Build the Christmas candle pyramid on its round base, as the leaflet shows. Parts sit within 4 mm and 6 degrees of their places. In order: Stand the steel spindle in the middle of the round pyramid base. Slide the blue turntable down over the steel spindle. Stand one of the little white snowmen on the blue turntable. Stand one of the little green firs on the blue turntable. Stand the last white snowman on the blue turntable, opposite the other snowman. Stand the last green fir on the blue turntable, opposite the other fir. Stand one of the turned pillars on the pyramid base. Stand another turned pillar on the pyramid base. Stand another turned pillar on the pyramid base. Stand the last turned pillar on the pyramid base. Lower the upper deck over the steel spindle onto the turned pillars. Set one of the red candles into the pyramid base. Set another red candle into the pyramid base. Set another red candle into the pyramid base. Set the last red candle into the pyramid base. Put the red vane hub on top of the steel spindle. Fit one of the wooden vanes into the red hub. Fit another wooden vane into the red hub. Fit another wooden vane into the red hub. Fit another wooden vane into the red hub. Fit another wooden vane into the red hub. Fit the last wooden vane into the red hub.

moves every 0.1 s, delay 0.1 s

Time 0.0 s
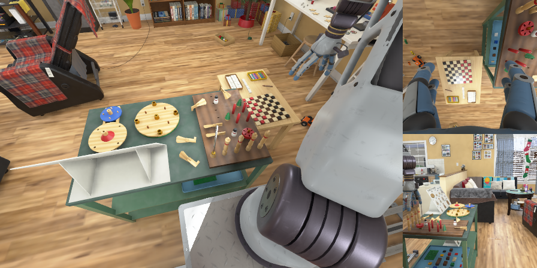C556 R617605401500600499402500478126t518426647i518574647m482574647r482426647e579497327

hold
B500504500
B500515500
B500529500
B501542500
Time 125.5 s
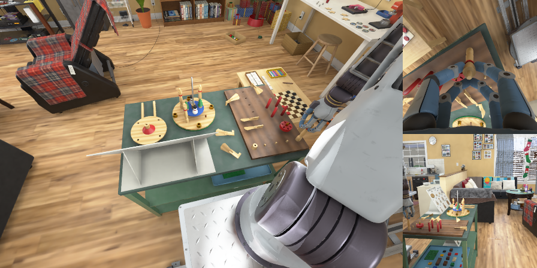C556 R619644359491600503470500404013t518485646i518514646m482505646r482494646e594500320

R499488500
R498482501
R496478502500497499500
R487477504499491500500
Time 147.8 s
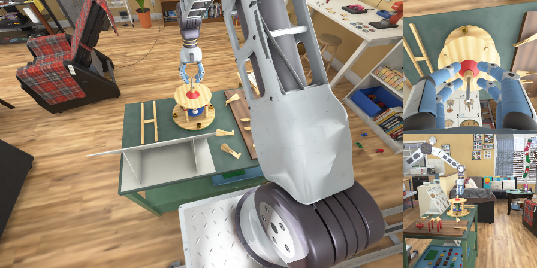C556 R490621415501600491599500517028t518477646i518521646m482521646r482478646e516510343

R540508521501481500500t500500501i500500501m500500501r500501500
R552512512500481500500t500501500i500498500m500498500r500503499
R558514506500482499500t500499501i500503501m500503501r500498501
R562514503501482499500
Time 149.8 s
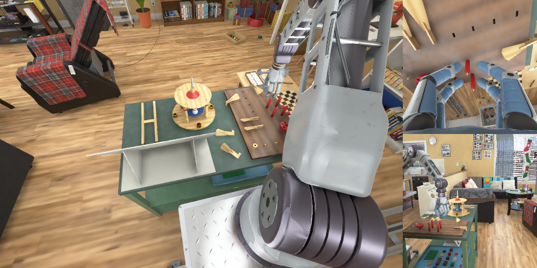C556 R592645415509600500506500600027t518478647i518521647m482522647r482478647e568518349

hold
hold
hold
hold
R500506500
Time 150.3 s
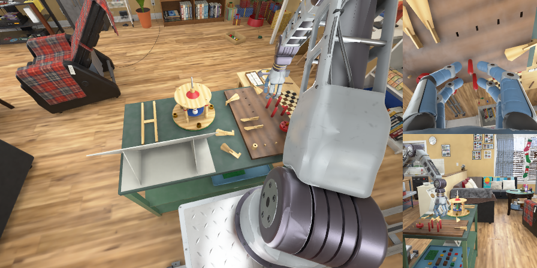C556 R592645414509600500504500600027t518478647i518521647m482522647r482478647e568517348

R500512501
R500520501
R500524501t500502500i500498500m500498500r500502500
R500520501i500499500
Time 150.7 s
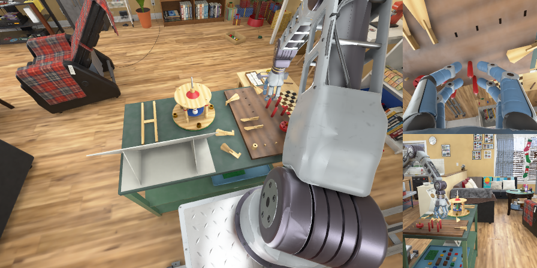C556 R592649414509600500505500600027t518478647i518521647m482522647r482478647e569521350

R500513500t500504498i500494498m500494498r500506498
R500506500t500501500i500498500m500499500r500502500
R500503500r500501500
Rt500503500i500496499m500496499r500505499
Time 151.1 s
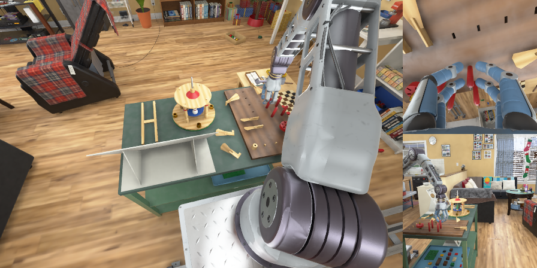C556 R592656414509600499505500600021t518481646i518518646m482518646r482482646e570525352

Rt500501500i500499500m500500501r500501500
Rt500503500i500496500m500497500r500503500
Rt500504501i500497501m500497501r500503501
Rt500504500i500496500m500495500
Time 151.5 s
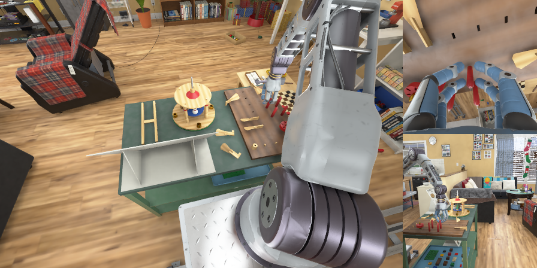C556 R592657414509600500505500600016t518483646i518516646m482517646r482484646e570525352

Rt500505500i500495500m500496500r500504500
Rt500505500i500495500m500499500r500501500
Rt500505500i500496500
Rt500505500i500495500
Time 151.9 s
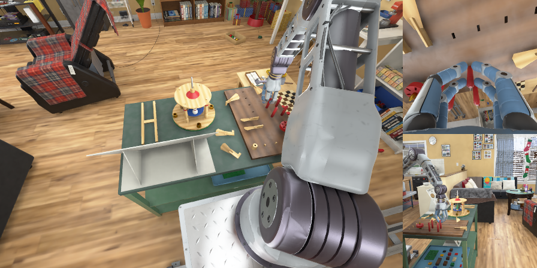C556 R592657414509600500505500600006t518489647i518511646m482515647r482486647e570525352

Rt500505500i500495500
Rt500502500i500498500r500502500
Rt500503498i500496497m500493497r500507497
Rt500506496i500490495m500488495r500513495
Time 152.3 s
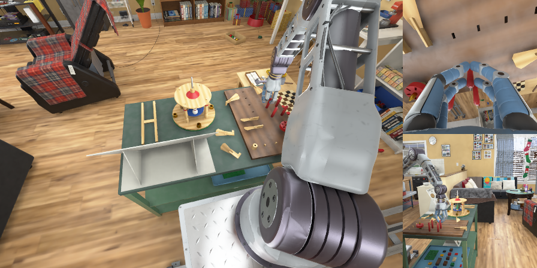C556 R592656414509600500505500600000t518493647i518507647m482515647r482486647e570525352

Rt500509495i500486493m500484493r500516493
Rt500502499i500496498m500494498r500506498
Rt500501500i500498499m500495499r500505499
Rt500500499r500505498
Rt500501499i500498499
R500499500
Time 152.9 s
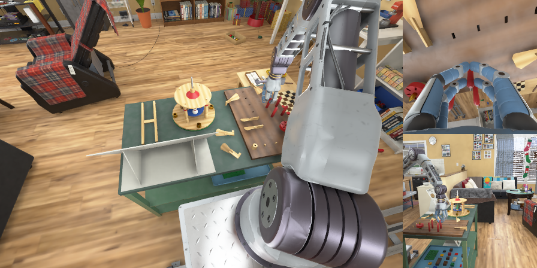C556 R592657414509600500505500600000t518493646i518506646m482514647r482487647e570525352

R500498500m500494498
R500496500t500502499i500497499
R500492500
R500487500
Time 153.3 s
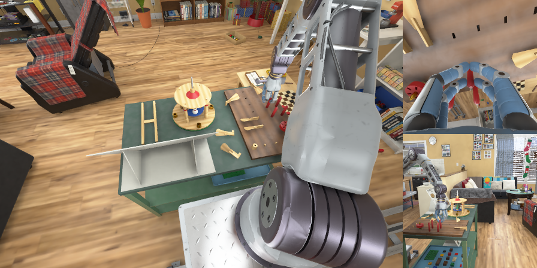C556 R592656414509600500505500600000t518493646i518506646m482515647r482487647e569524352

R500481501
R498475505500502500500
R496469511500504500500
R491466519500508500500
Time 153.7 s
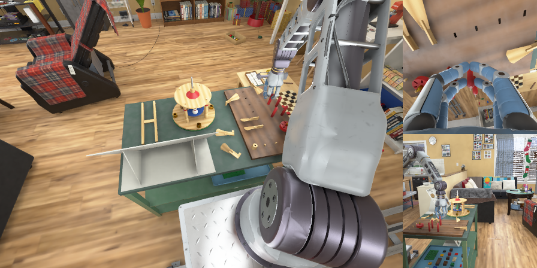C556 R592648415509600500506500600000t518493646i518506646m482515647r482487647e568520349

R484465526500512501500
R474467531501515501500
R464473530501517501500
R454481526500518501500
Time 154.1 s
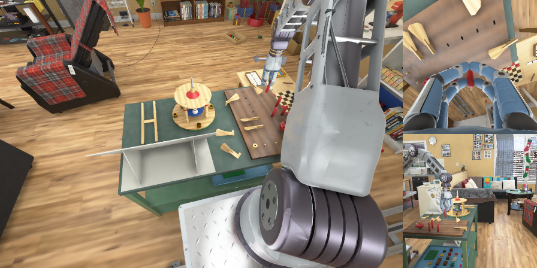C556 R585633426508600499522499598000t518493646i518506646m482515647r482487647e563517350

R447489521500518501500
R442494518501517501500
R440497515501517501500
R439500513500516501500
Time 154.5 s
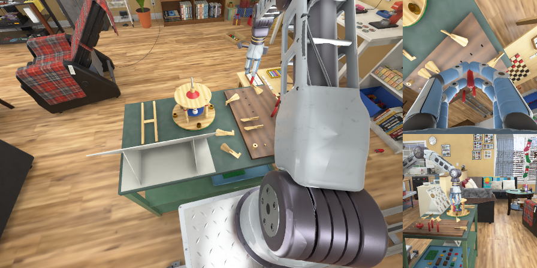C556 R562627436506600498547499588000t518493646i518506646m482515647r482487646e552521353

R439501512500516501500
R439500513500516501500
R440500513500516501500
R440501512500516500500
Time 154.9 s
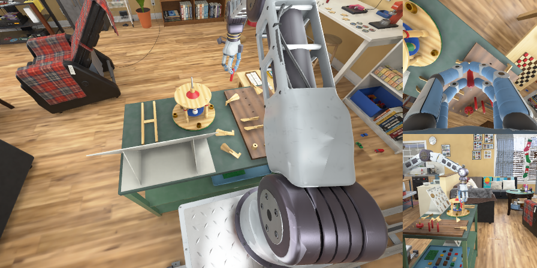C556 R536626441505600496568499574000t518493646i518506646m482515647r482487646e538527357

R440501511500517500500
R440504509499517501500
R441509505499517501500
R444515499499517500500
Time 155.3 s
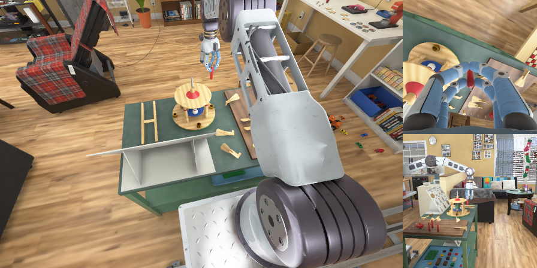C556 R509627446504600494584500554000t518493646i518506646m482515647r482487646e524540360

R451523491499517500500
R459530484500515500500
R470533479500513500500
R480530480499510500500
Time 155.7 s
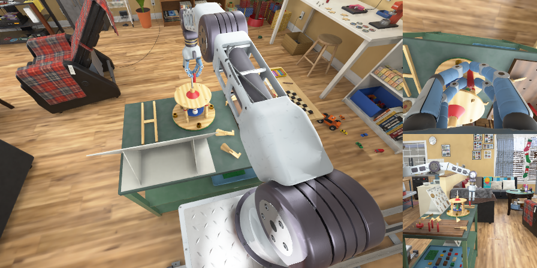C556 R487637442503600492595500532000t518493646i518506646m482515647r482487646e513551360

R490525484499506500500
R495518489
R499509495
R500504498
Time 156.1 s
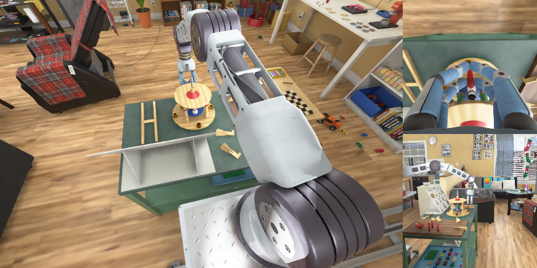C556 R482647436502600491597500522000t518493646i518506646m482515647r482487646e509549358

hold
hold
R500500501500501500500
hold
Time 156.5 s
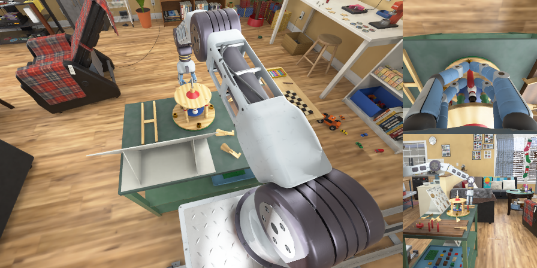C556 R481649435502600491597500522000t518493646i518506646m482515647r482487646e509549358

R501500500500500500500
hold
R500500500
hold
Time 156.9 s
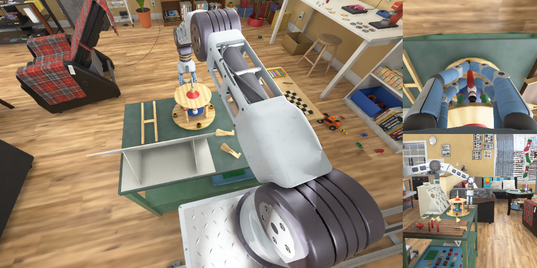C556 R482649435502600491598500522000t518493646i518506646m482515647r482487646e509549358

hold
R499502500501500499500
R498505499501500498500
R497507499501500498500
R498508500
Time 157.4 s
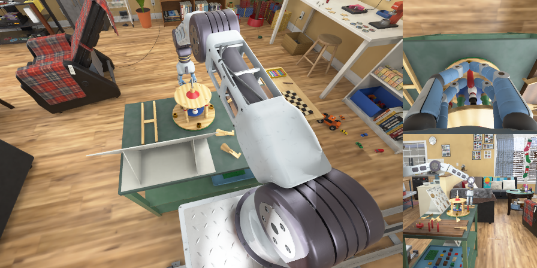C556 R481650435504600492598498522000t518493646i518506646m482515647r482487646e509549358

R499506500
R500503500
hold
hold
hold
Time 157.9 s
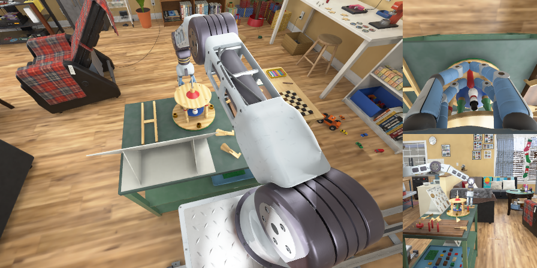C556 R481652435504600493598497522000t518493646i518506646m482514647r482488646e508551358

hold
R500501500
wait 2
Ri500498499m500495498r500504498
Rt500497500i500503500m500498499r500501499
Rt500491501i500509501m500502500r500496500
Rt500489501i500512501m500504500r500495500
Rm500504500r500495501
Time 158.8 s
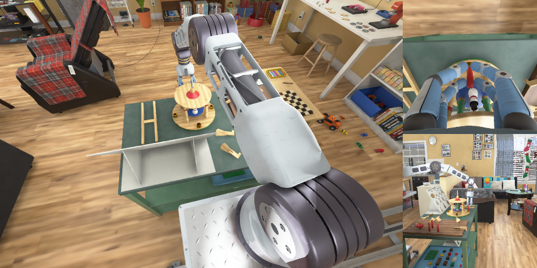C556 R481652435504600493598497522008t518487646i518511646m482515646r482485646e508551358

hold
Ri500502500m500501500
hold
R500498500
R500494500
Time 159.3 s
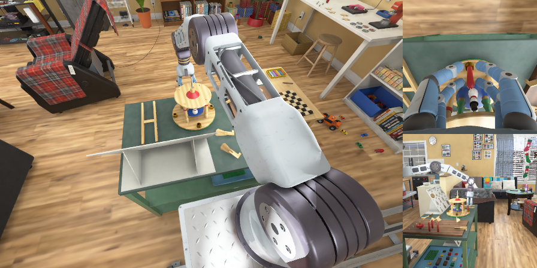C556 R481652435504600493598497522021t518481647i518518647m482519646r482481647e508551358

R500491501
R501490501
R501491501
R500495500
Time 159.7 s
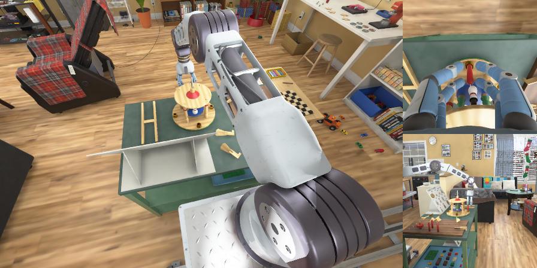C556 R481649435504600493598497522021t518481647i518518647m482519646r482481647e508549358

hold
hold
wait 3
R500501500t500502500i500498500m500499500r500503500
Rt500505500i500495500m500495500r500506500
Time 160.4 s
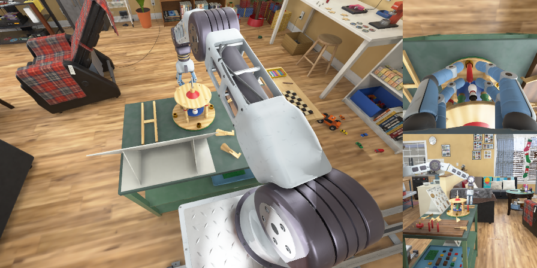C556 R481648435504600493598497522021t518481647i518518647m482519646r482481647e508548358

Rt500505500
Rt500505500i500495500m500495500r500506500
Rt500505500i500495500m500495500r500506500
Rt500505500i500495500m500495500r500506500
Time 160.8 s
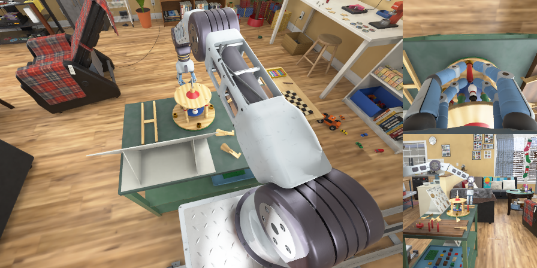C556 R481648435504600493598497522009t518488647i518513647m482513647r482488647e508548358

Rt500505500i500495500m500495500r500506499
Rt500505500i500495500m500500499r500501499
R500501500t500504500i500495500m500500499
R500503500t500505497i500492496m500489496r500512495
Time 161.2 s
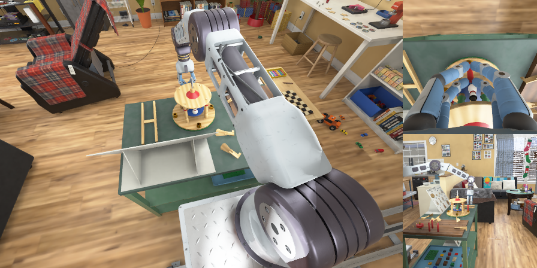C556 R481648435504600493598497522000t518494647i518508647m482512647r482490647e508548358

R500505500t500504497
R500507500t500501498i500497497m500493498r500508497
R500509500r500507498
R500510500i500497499
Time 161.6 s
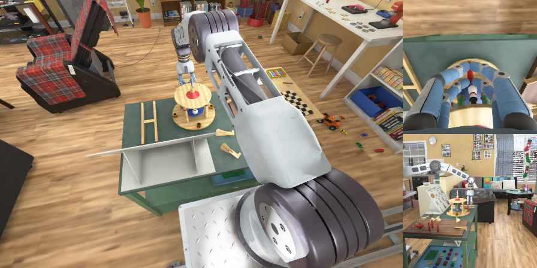C556 R481650435504600493598497522000t518494646i518507646m482511647r482492647e508550358

R501509500
R501506500
R500504500
hold
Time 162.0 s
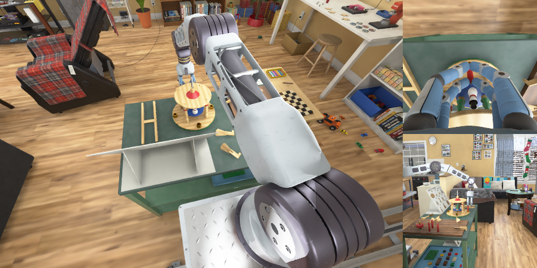C556 R481651435504600493598497522000t518493646i518507646m482511647r482491647e508551358

hold
R501503500t500501500i500498499m500494498r500505498
R501500500t500499501i500501500m500496499r500503499
R502494502t500494501i500506501m500501500r500496500
R504486506500499499500t500490501i500511501m500506500r500491500
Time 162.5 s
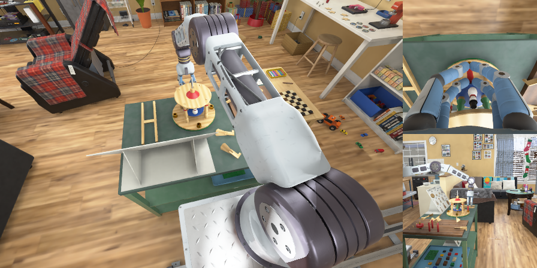C556 R481651435504600492598497522000t518492646i518507646m482511647r482491647e508551358

R510476512500496498500t500487500i500513500m500511500r500486499
R517470517501493497500i500510500m500510500r500489500
R529467518501491495500i500506500r500494500
R540468515501488494500t500498500
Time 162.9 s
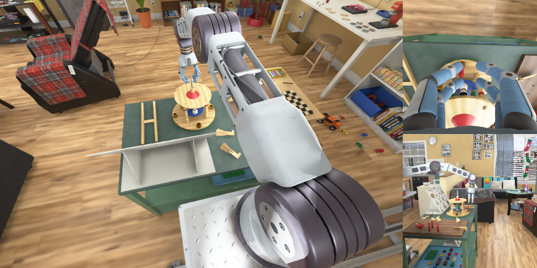C556 R485642440507599493596495527023t518480647i518519646m482519647r482480646e510551359

R549474506500486494500
R556482497499486493500
R559490489499485493500
R560495483498485494500
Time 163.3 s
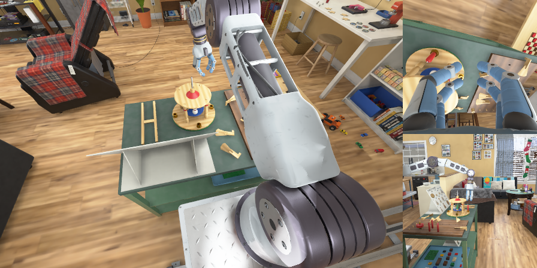C556 R510630443519598496586485548027t518478647i518522647m482522647r482478647e518540358

R560498480498485494500
R560500479497485494500
R560499478496485495500
R561500479496485495500
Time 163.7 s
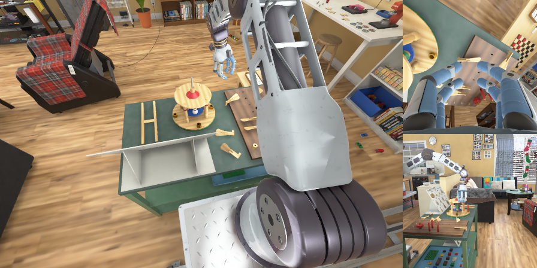C556 R536629434528596498571481567027t518478647i518522647m482522647r482478647e529524354

R561500479495484496500
R560500479495484496500
R560501478494484496500
R559503477494483497500
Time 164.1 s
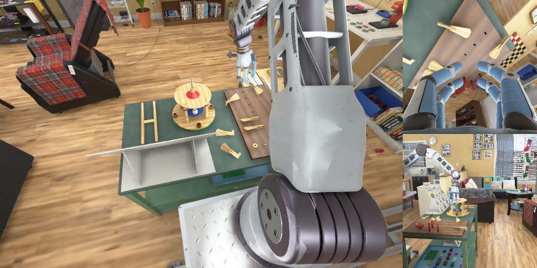C556 R563629424533594499552483584027t518478647i518522647m482522647r482478647e542514350

R556507474493483497500
R552511471493482498500
R543520467493482498500
R533527464493483499500
